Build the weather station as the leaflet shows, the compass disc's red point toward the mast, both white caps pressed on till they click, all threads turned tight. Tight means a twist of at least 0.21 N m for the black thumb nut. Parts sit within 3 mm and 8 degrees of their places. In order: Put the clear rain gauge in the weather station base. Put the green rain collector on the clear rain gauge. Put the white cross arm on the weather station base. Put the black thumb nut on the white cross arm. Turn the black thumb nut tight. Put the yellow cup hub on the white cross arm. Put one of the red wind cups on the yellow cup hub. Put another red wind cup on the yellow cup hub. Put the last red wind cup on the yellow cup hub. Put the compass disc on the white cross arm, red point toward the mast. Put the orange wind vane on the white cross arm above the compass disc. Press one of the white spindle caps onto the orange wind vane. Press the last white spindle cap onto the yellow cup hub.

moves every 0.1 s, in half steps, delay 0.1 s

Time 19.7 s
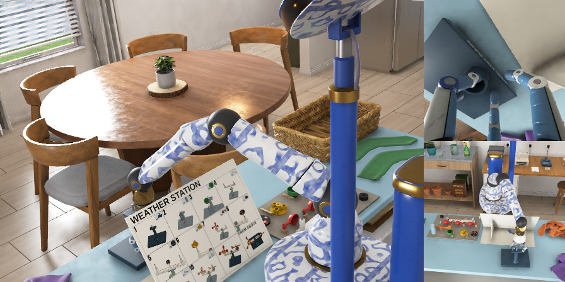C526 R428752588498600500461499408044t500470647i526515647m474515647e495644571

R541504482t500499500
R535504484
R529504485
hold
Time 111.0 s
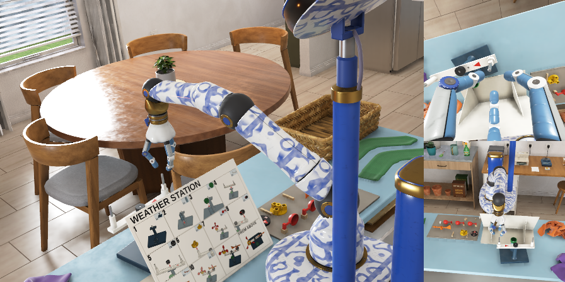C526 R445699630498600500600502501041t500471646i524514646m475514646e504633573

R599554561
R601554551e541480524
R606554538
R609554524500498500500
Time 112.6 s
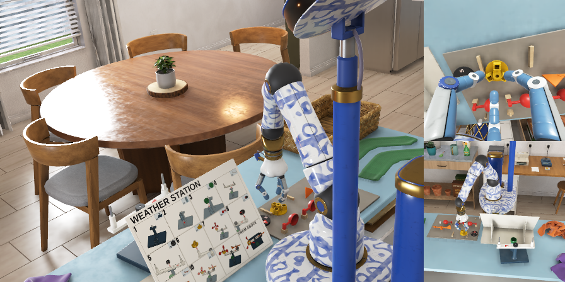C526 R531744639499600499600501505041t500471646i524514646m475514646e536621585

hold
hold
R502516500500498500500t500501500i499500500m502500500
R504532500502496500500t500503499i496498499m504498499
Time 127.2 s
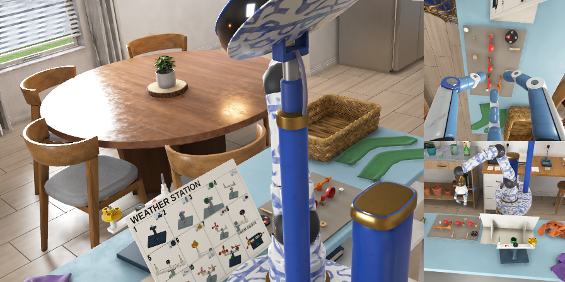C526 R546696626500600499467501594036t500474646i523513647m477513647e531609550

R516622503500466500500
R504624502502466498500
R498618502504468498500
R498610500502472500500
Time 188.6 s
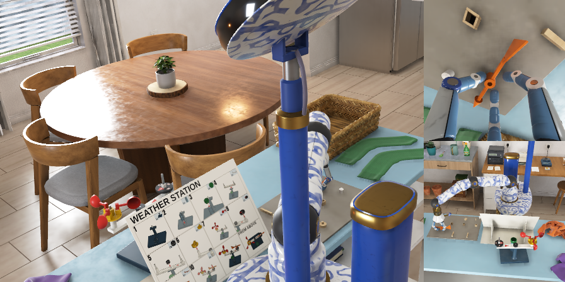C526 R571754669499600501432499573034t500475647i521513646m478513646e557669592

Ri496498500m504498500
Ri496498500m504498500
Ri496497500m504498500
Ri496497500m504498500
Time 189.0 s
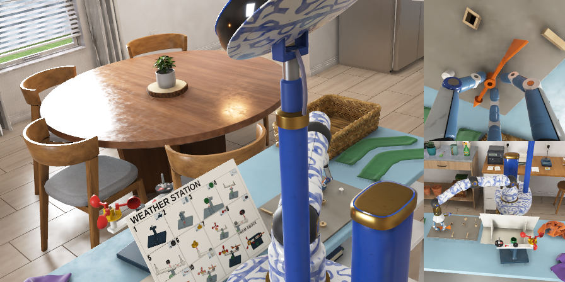C526 R571754669499600501432499573029t500475647i518510647m482511646e557668592

Ri496497500m504497500
Ri496498500m504497500
Ri495498500m504497500
Ri495498500m504498500
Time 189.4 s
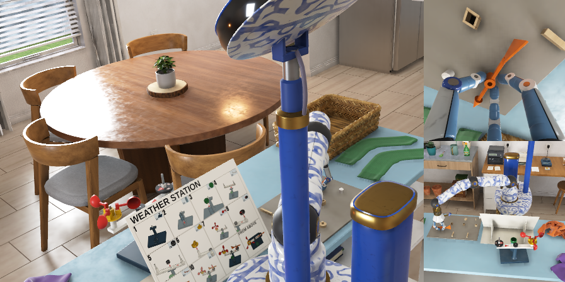C526 R571754669499600501432499573021t500475647i513507647m487508647e557669592

Ri495497500m504498500
Ri495497500m504498500
Ri495497500m504497500
Ri499499500m504497500
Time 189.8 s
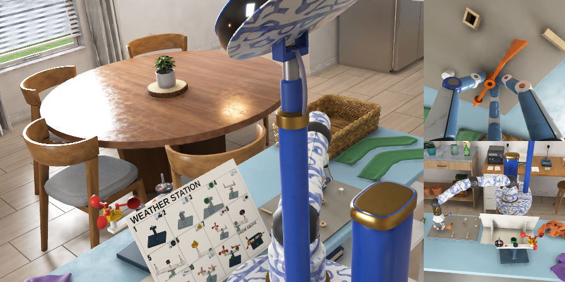C526 R571754669499600501432499573014t500475647i508505647m491505647e557669592

Ri500500499m505497500
Rt500505498i495496496m504498497
Rt500509497i489493493m508496494
Rt500510496i488493493m508495493
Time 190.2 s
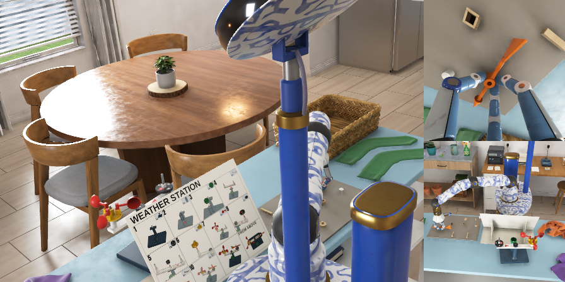C526 R571754669499600501432499573012t500475647i507504647m493504647e557668592

hold
Ri492494495
Rt500510496i492493495m507494495
hold
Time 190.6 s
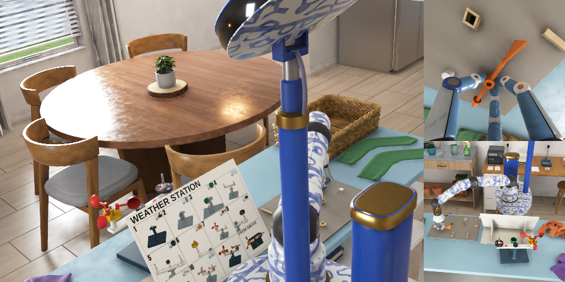C526 R571754669499600501432499573009t500475647i504504646m494504645e557669592

Rm507493495
R500496500i492492494
R500478500t500511496m508493495
R494458500i491491494
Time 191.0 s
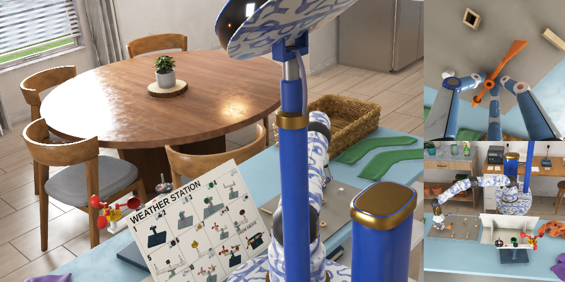C526 R571754669499600501432499573009t500475646i504504646m494504645e557668592

R468448498500498500500m508492495
R436448497t500512495i490491493m509492494
R408448493
R392452490498498500500i490490492m510491493e458446490
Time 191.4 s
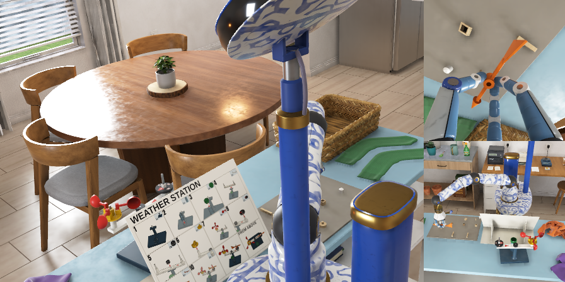C526 R562743669500600501431499573009t500475647i504503646m494504646e554659590

R382454492498496500500
R380456494m509491493
R382458492498498500500
R382458490498496500500
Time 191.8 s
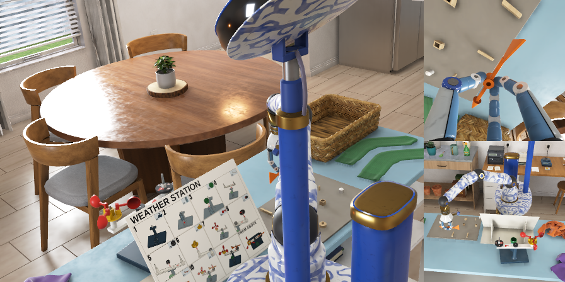C526 R536733667500600501430500571008t500475647i504503646m494503646e543648588

R382458488
R383460484
R385458478498498500500t500513495i491490493m508491494
R385458474498496500500
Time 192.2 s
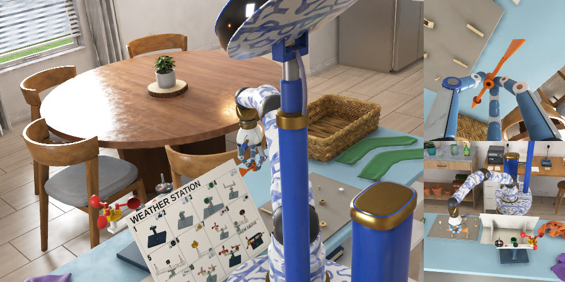C526 R510724663501600500428501570008t500475647i504503646m494503646e530643586

R386458468
R390460462500498500500
R390458456500496500500
R392458452498496500500
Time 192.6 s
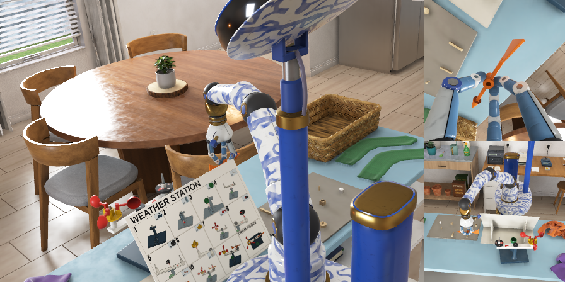C526 R485714655501600500427501568008t500475647i504502646m494503646e518639582

R394458450
R395460446498498500500
R393460444498496500500i492490494m507491494
R395460446
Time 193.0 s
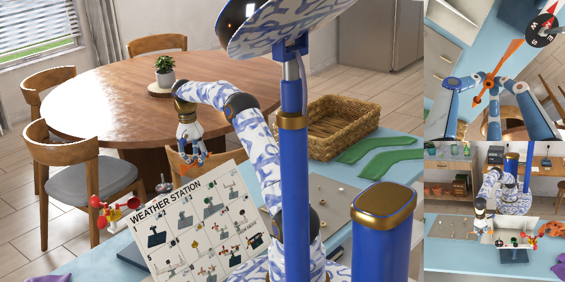C526 R462705643502600499425502567008t500475647i504502646m494503646e507636577

R399466447500498500500
R406474451500498500500
R428486462498498500500
R453500476498498500500
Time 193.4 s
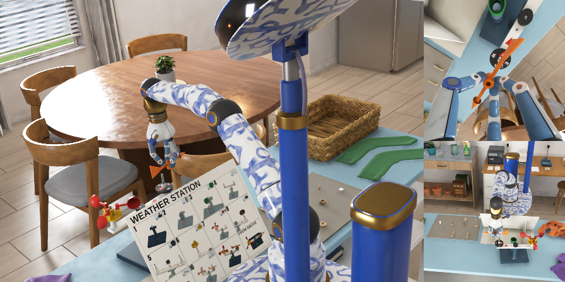C526 R441699632502600498424503565009t500475647i504502646m494503646e495637573

R481502489
hold
R500500500
hold
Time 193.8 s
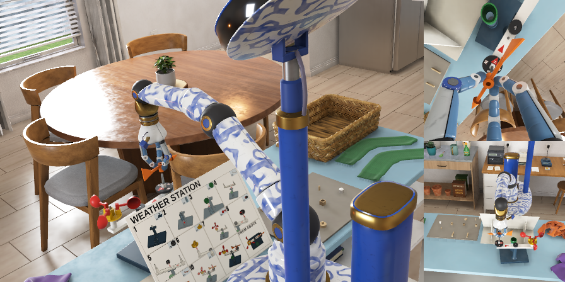C526 R436699630502600498424503565009t500475647i504502646m494503646e491640572

Ri493490493
hold
R502502502498502504500
R500510502496504508500
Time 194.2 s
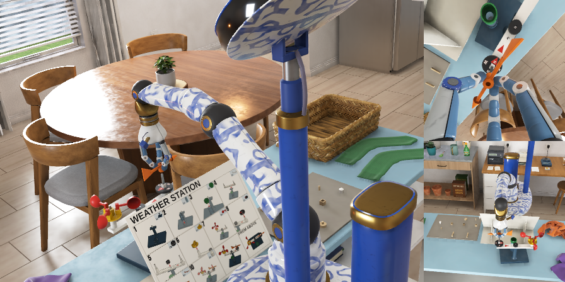C526 R436699630502600497424503565009t500475647i504502646m494503646e491640572

R500514502496504508500
R500512500
R500508500t500514494i494490494m506491494
R500508500
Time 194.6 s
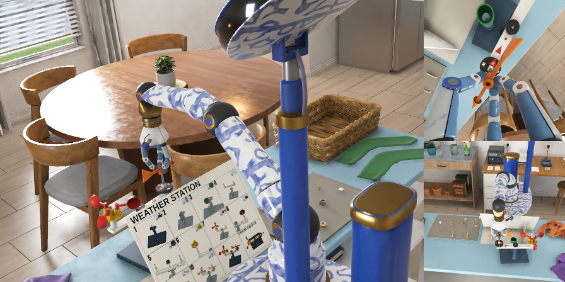C526 R436702630498600495425502566009t500475647i505502646m494503646e493640573

R500506500
hold
R500500500
Rt500511496i496494497m503495498
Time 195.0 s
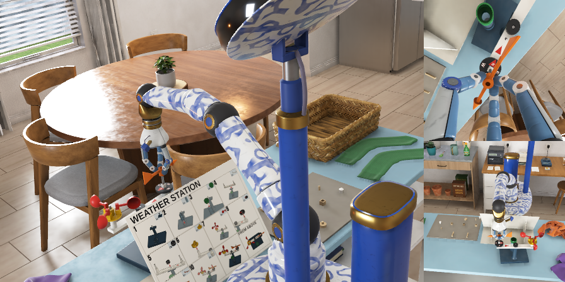C526 R436703630498600495425502566009t500474647i505501646m494502645e493640573

hold
hold
R500514500500502500500t500513495e504506508
R500528500498504498500e503512510
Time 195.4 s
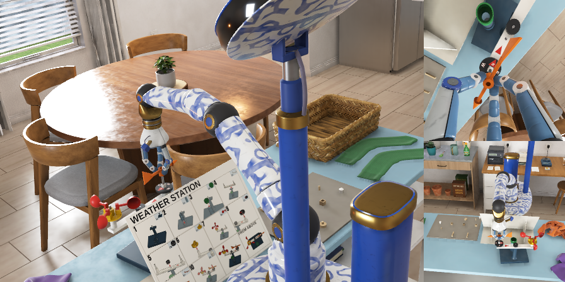C526 R436703630498600495425502567010t500475647i505502646m493503646e493640573

R500530502498504498500
R500526500500504498500t500512495m505494496
R500522500500504498500t500511496
R500518502
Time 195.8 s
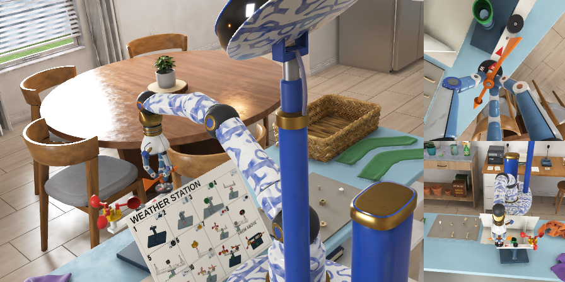C526 R436710630499600494428503569009t500475647i505502647m494503646e493642575

hold
R500502500
R500500500
hold
Rt500509497i497495497m503495498
Rt500503499i499498499m501498499
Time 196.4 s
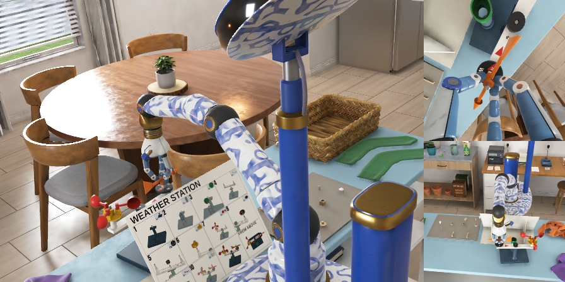C526 R436711630499600494428504569009t500475647i505502647m494503646e493642575

Rt500499500i501500500m499500500
Rt500499500i501501500m499501500
Rt500498500i502501500m498501500
Rt500498500i502501500m497501500
Rt500495500i507504500m493504500
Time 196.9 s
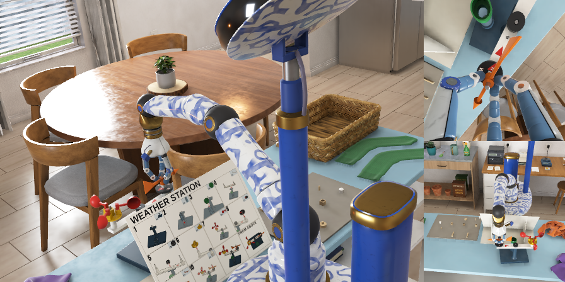C526 R436711630499600494428504569014t500472647i507503647m493504646e493642575

Rt500490500i515509500m484509501
Rt500492500i517510500m484510501
Rt500497499i513508500
Rt500502499
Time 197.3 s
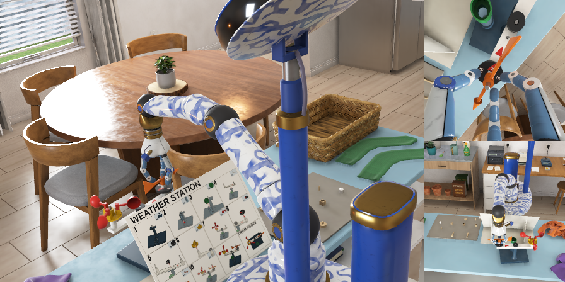C526 R436711630499600494428504569037t500464647i518510647m481511647e493642575

Rt500504500
Rt500504500
Rt500504500
Rt500504500
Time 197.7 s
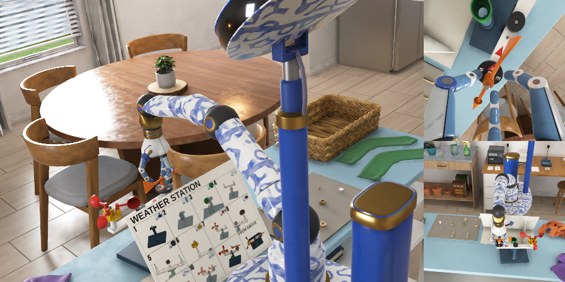C526 R436711630499600494428504569045t500467647i525514647m475515647e493642575

hold
hold
hold
R500488500t500499500i502501500m498501500
R500474500
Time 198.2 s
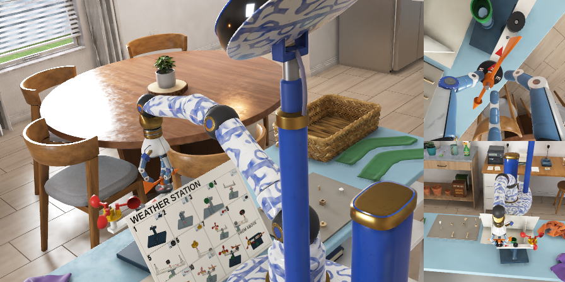C526 R436711630499600494428504569043t500471647i525514647m475515647e493642575

R500460498
R504452500500502500500t500499500
R530450508
R559458515500504500500
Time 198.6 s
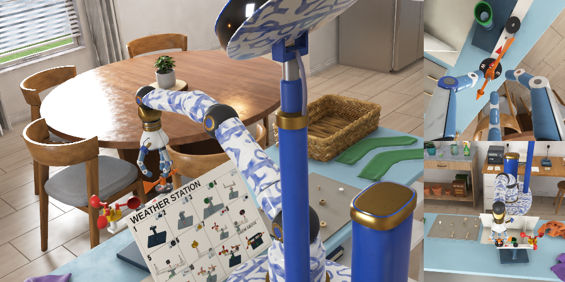C526 R436703630499600494428503570046t500469647i527515647m473516647e492641574

R591476521500506500500
R611496526500506500500
R619512528500506500500
R619520528500506500500
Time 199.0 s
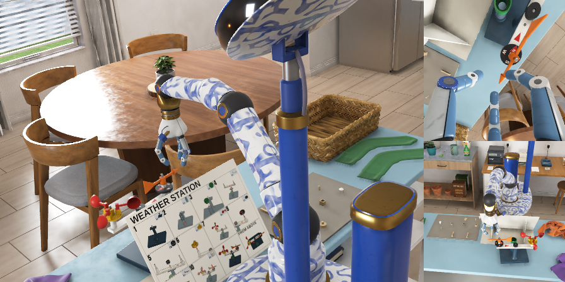C526 R455698635499600495431503572046t500469647i527515647m473516647e504632573

R619522528500506500500
R619522526502506498500
R619524518502506498500
R620526506500506500500
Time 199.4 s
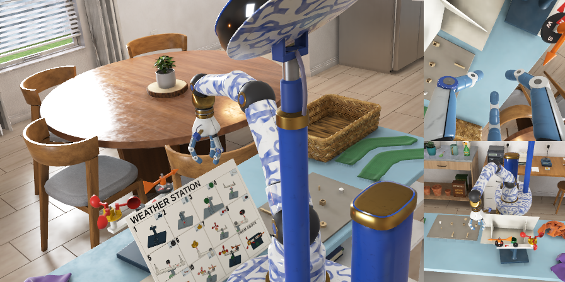C526 R481703641498600496434502575046t500469647i527515647m473516647e518626572

R617526488500506500500
R614528470502506498500
R607528448502506498500e550462455
R598528431500506500500
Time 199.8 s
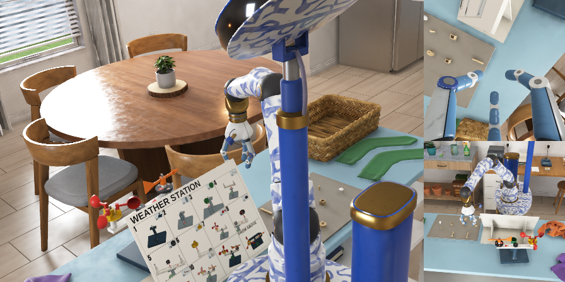C526 R506709640498600497437501578046t500469647i527515647m473516647e530620567

R584526418500506500500
R573524406500506500500
R565522399500506500500
R561524397498506500500
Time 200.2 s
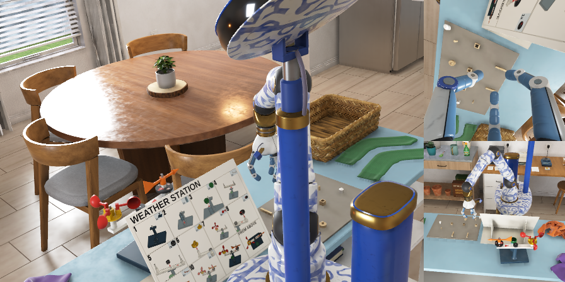C526 R526715622498600499441500581046t500469647i527515647m473516647e537611553

R559532397498506498500
R557538401500506498500
R553552409500506500500
R548568418498506500500
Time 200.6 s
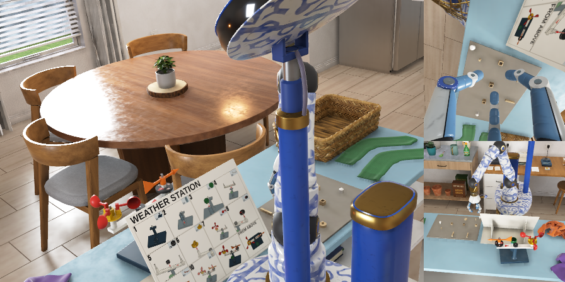C526 R539722600499600500445499583046t500469647i527515647m473516647e538605539

R539582436498506498500
R526588455500504498500
R513572477
R504550492500502498500
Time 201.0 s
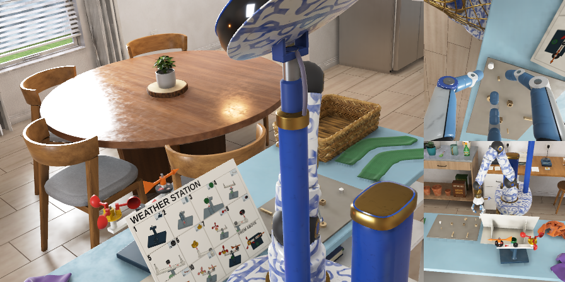C526 R548740586498600500448499585046t500469647i527515647m473516647e543607544

R502524498
R500506500
R500500500
hold
